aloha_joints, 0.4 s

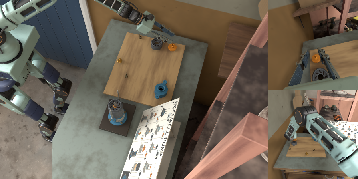R joints -37 67 0 74 -112 34 -42, 737 362 903, 86 1 -52, 0 -100 -1, 39. Torso joints 416. Base. Camera 799 -537 2054, -13 43 -89, 97 25 -2
[-0.654, 1.169, 0.005, 1.298, -1.957, 0.595, -0.732, 0.28, 0.416, 0.000, 0.000, 0.000]

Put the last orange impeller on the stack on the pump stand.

[-0.652, 1.185, 0.004, 1.282, -1.962, 0.592, -0.728, 0.28, 0.416, 0.000, 0.000, 0.000]
